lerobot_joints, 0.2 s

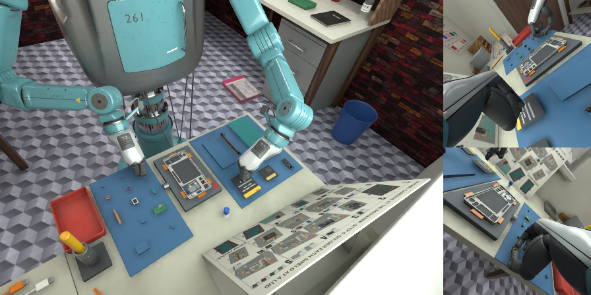R joints -4 35 -44 126 -16 -73 62, 315 -174 10, 0 0 -100, 100 -7 0, 2, tips 18 34 106, 19 58 108, 6 43 73. L joints 49 14 -45 63 70 -69 -62, 523 65 52, 0 -1 -100, -9 100 -1, 0, tips 21 -44 80, 18 -46 124, 6 -44 74. Torso joints 319. Base. Camera 761 -257 641, -47 42 -77, 58 81 9
{"right_j1.pos": -4.2, "right_j2.pos": 35.4, "right_j3.pos": -43.8, "right_j4.pos": 125.6, "right_j5.pos": -15.9, "right_j6.pos": -72.5, "right_j7.pos": 61.6, "right_grip.pos": 2, "right_thumb_x.pos": 17.7, "right_thumb_y.pos": 33.7, "right_thumb_z.pos": 106.4, "right_index_x.pos": 18.6, "right_index_y.pos": 57.7, "right_index_z.pos": 107.7, "right_middle_x.pos": 6.1, "right_middle_y.pos": 43.4, "right_middle_z.pos": 73.0, "left_j1.pos": 49.4, "left_j2.pos": 14.2, "left_j3.pos": -45.2, "left_j4.pos": 62.5, "left_j5.pos": 69.7, "left_j6.pos": -68.6, "left_j7.pos": -61.5, "left_grip.pos": 0, "left_thumb_x.pos": 20.9, "left_thumb_y.pos": -43.9, "left_thumb_z.pos": 80.3, "left_index_x.pos": 17.6, "left_index_y.pos": -46.5, "left_index_z.pos": 124.1, "left_middle_x.pos": 5.9, "left_middle_y.pos": -43.6, "left_middle_z.pos": 74.1, "t1.pos": 319.3, "forward.pos": 0.0, "left.pos": 0.0, "turn_left.pos": 0.0}

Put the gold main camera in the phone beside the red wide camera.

{"right_j1.pos": -4.2, "right_j2.pos": 35.4, "right_j3.pos": -43.8, "right_j4.pos": 125.6, "right_j5.pos": -15.9, "right_j6.pos": -72.5, "right_j7.pos": 61.6, "right_grip.pos": 0, "right_thumb_x.pos": 17.5, "right_thumb_y.pos": 35.8, "right_thumb_z.pos": 104.7, "right_index_x.pos": 18.6, "right_index_y.pos": 54.7, "right_index_z.pos": 106.3, "right_middle_x.pos": 6.1, "right_middle_y.pos": 43.0, "right_middle_z.pos": 70.6, "left_j1.pos": 49.4, "left_j2.pos": 14.2, "left_j3.pos": -45.2, "left_j4.pos": 62.5, "left_j5.pos": 69.7, "left_j6.pos": -68.6, "left_j7.pos": -61.5, "left_grip.pos": 0, "left_thumb_x.pos": 20.9, "left_thumb_y.pos": -44.0, "left_thumb_z.pos": 80.3, "left_index_x.pos": 17.4, "left_index_y.pos": -47.4, "left_index_z.pos": 124.8, "left_middle_x.pos": 6.3, "left_middle_y.pos": -43.7, "left_middle_z.pos": 74.1, "t1.pos": 319.3, "forward.pos": 0.0, "left.pos": 0.0, "turn_left.pos": 0.0}
